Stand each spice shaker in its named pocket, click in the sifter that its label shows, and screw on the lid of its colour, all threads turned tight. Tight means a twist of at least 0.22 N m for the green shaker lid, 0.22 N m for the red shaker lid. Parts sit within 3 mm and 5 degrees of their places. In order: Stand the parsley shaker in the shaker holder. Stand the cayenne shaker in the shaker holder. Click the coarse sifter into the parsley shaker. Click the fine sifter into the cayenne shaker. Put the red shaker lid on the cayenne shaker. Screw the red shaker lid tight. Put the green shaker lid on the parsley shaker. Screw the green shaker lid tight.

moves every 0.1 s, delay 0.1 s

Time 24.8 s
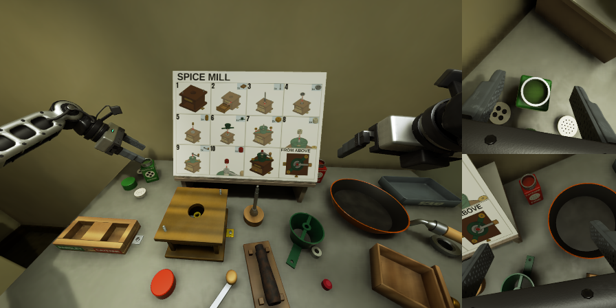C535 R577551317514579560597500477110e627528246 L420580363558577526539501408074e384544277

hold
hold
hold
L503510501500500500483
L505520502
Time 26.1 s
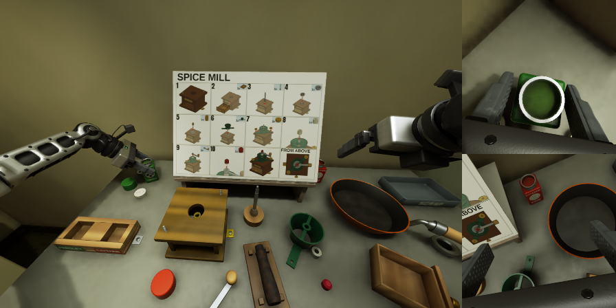C535 R577551317514579560597500477110e627528246 L424598365558577526541500409057e387550279

L501507501
hold
hold
L500500500500500500484
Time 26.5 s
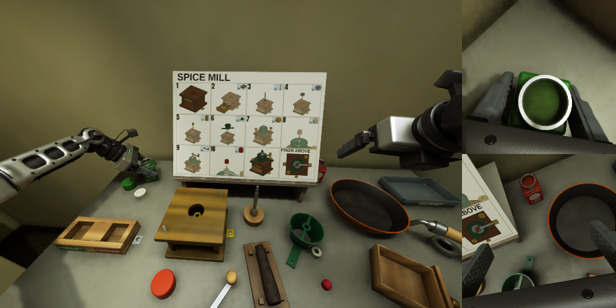C535 R577551317514579560597500477110e627528246 L425602365558577526541500409057e388551279

hold
hold
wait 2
L500500499500500500494
hold
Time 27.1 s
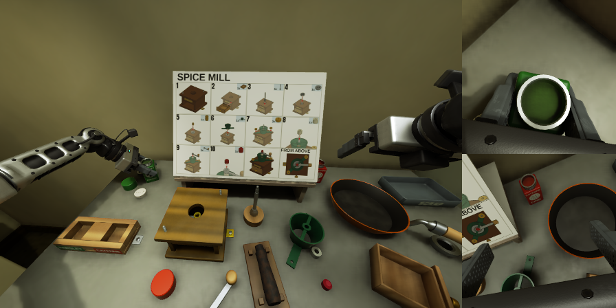C535 R577551317514579560597500477110e627528246 L425602365558577526541500409046e388551279

L500500500
hold
L500498500
L501488499500498500500
L502477497500496500500
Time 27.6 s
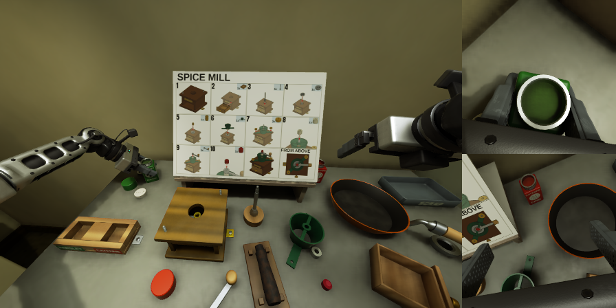C535 R577551317514579560597500477110e627528246 L425601365558577526541500409046e387551279

L504472492500491500500
L507473487500486500500
L508474483500483499500
L509475482500482499500
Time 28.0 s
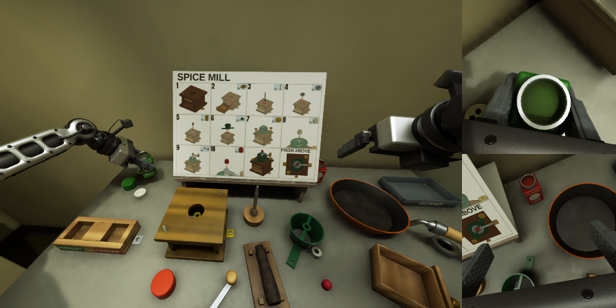C535 R577551317514579560597500477110e627528246 L427590361553577535555501417046e382546273

L509476482500481500500
L509477482500481500500
L509476482500481499500
L509477482500481499500
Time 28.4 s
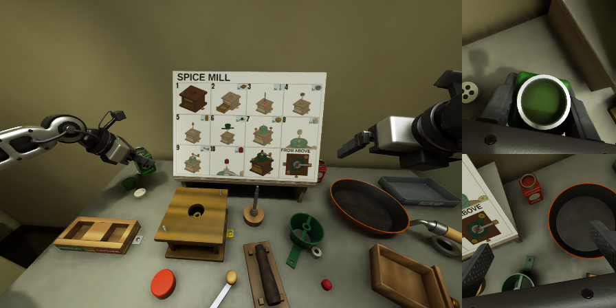C535 R577551317514579560597500477110e627528246 L431579353541577549576501435046e376540263

L508476482500481500500
L508477482499481500500
L508476482499481499500
L507477481500481499500
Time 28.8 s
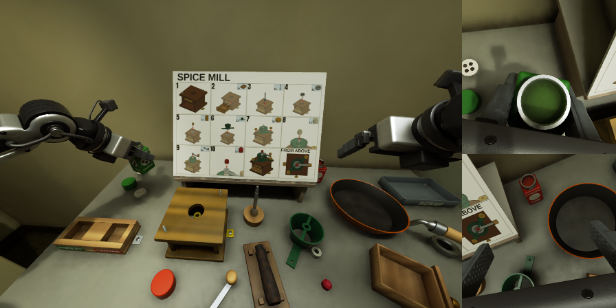C535 R577551317514579560597500477110e627528246 L434569345525577559591501459046e374537258

L507477481500481500500
L508477481500481500500
L508477481499482499500
L507479482499483499500
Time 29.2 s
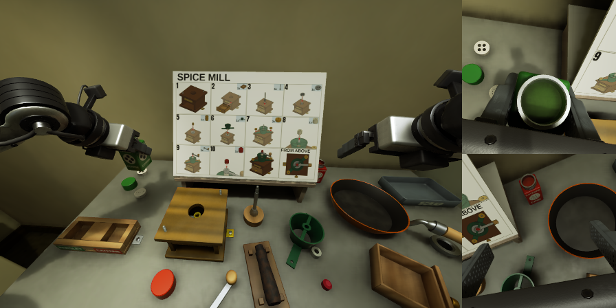C535 R577551317514579560597500477110e627528246 L437559336508576564599501486046e375536261

L506484486499486500500
L504489491500490500500
L502495496
L500498499500499500500
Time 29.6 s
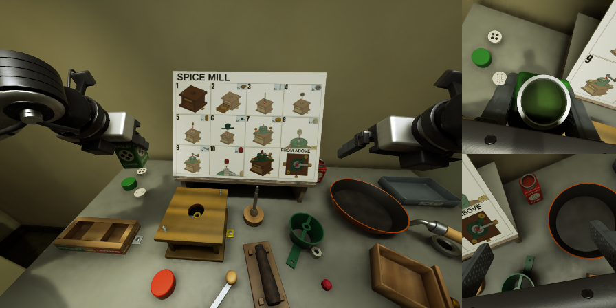C535 R577551317514579560597500477110e627528246 L439553331498577564600500504046e378534269

Le499497500
hold
hold
hold
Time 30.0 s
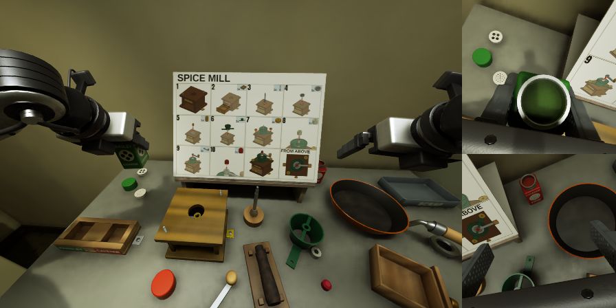C535 R577552317514579560597500477110e627528246 L440553331497577564600500505046e379534269

hold
B499500504
B497500516
B493500532
R499499500 L499500499 B490500547
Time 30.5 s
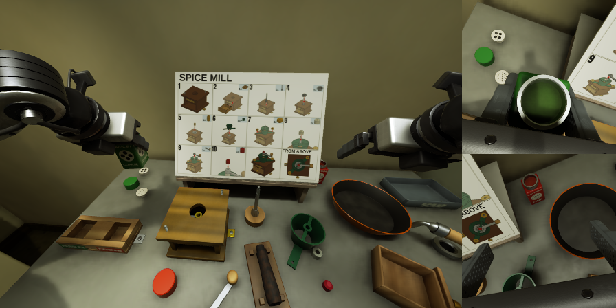C535 R577552317514579560597500477110e627528245 L439553331497577564600500505046e378534269

R498499500 B488499559
L499500499 B487499566
B486499568
R500500500 B487499566
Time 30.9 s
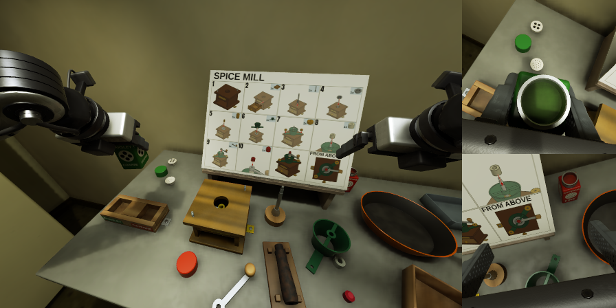C535 R576552317514579560597500477110e626528246 L439553331497577564600500505046e378534268

B488499559
B490500548
B493500533
R501500499 B497500516
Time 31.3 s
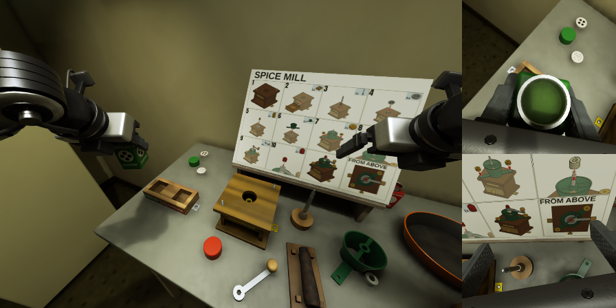C535 R576552317514579560597500477110e626528246 L439553331497577564600500504046e378534268

L502500501
R502501500
hold
hold
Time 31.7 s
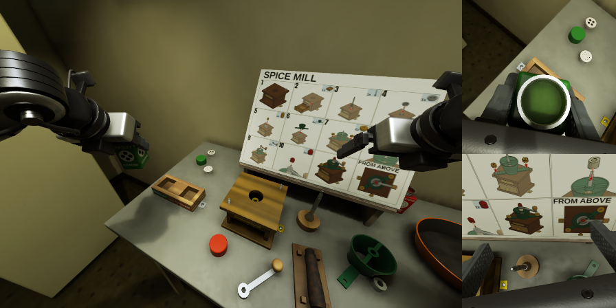C535 R577552317514579560597500477110e627528246 L440553331497577564600500504046e378534269

L501505498500504500500
L502511496500508500500
L503516495500513500500
L504519495500516500500
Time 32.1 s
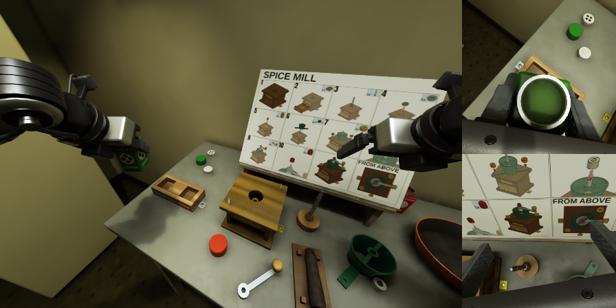C535 R577552317514579560597500477110e627528245 L440555330501577564600500499046e377535266

L504521495499517500500
L504522494499517500500
L505522491500517500500
L505520489500516500500
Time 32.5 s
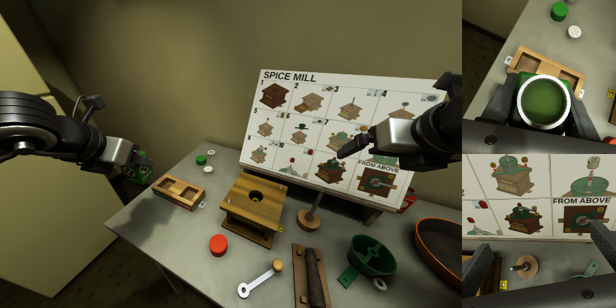C535 R577552317514579560597500477110e627528245 L442564328516577561597500474046e373535256

L504515490500512500500
L503511493500508500500
L502506496500504500500
L500502498
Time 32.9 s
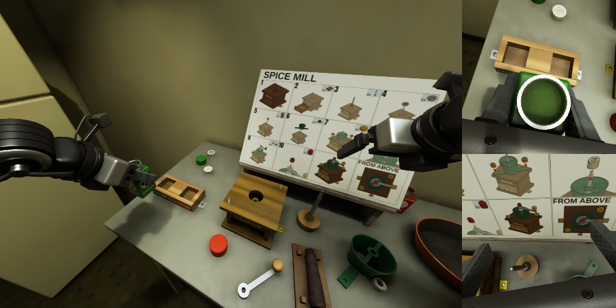C535 R577552317514579560597500477110e627528245 L444571324527577558590501457046e371534249

hold
hold
L500500500500501500500
hold
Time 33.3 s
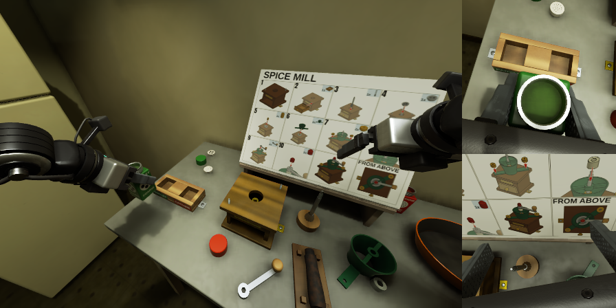C535 R577552317514579560597500477110e627528245 L444572323528577557590501456046e371534248

hold
L500505509
L500511519
L500517527
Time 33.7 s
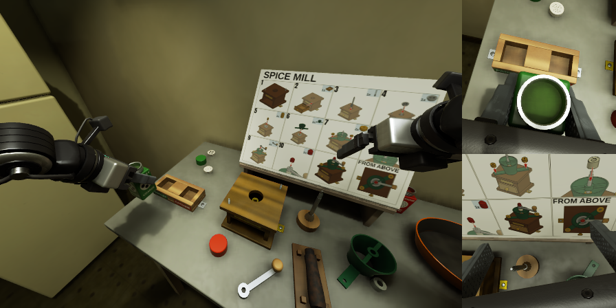C535 R577552317514579560597500477110e627528246 L443572324528577557589501455046e371535249

L500520531500499500500
L500521533
L500521534
L500521533
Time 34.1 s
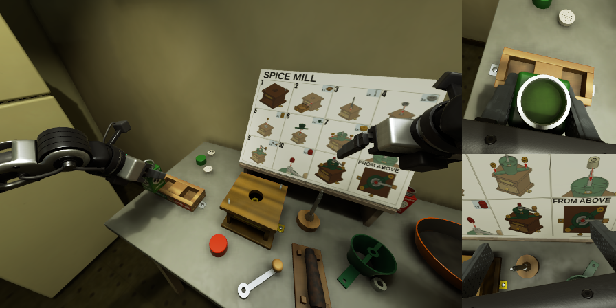C535 R577552317514579560597500477110e627528246 L444580336528577557590500456046e374540259

L500520531
L500517523
L500513514e505504509
L500509506e502500504
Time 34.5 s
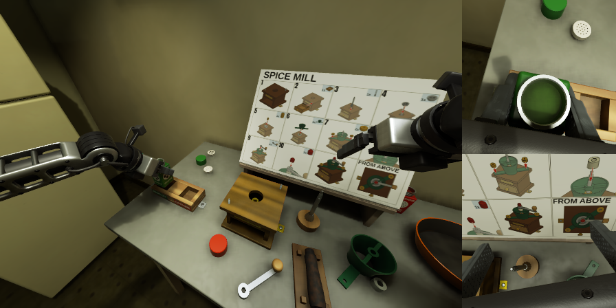C535 R577552317514579560597500477110e627528245 L444590351528577557590500456046e379545267

L500506501
L499505500
L499505499
L500505500
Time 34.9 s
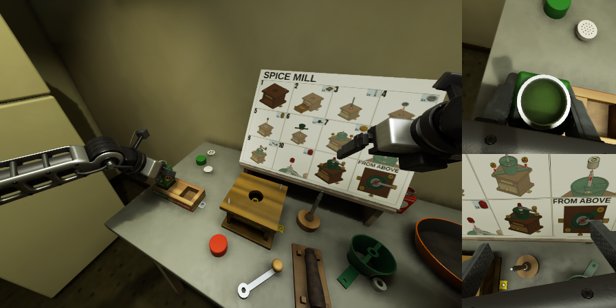C535 R577552317514579560597500477110e627528245 L444593352528577557590501456046e379545268

L500506499
hold
hold
L500504500
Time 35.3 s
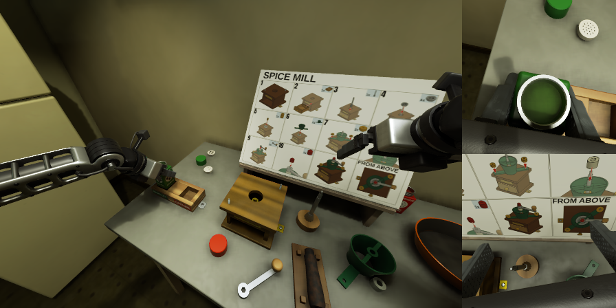C535 R577552317514579560597500477110e627528246 L444594352527577558590502456046e379546268

L501497502
L500495501
L499498500
L498499499
